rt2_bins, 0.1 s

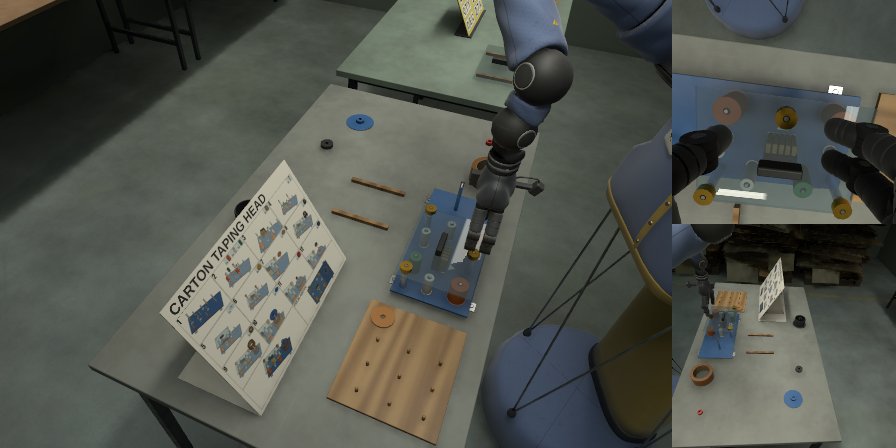R 501 46 161, 0 0 -100, 26 97 0, 78, tips 0 -57 177, 15 43 174, -15 44 175. Base. Camera 753 758 903, 6 -69 -73, -100 -9 0

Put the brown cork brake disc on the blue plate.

0 128 129 128 128 128 128 151 128 131 127 128 128 128 128 128 128 131 139 123
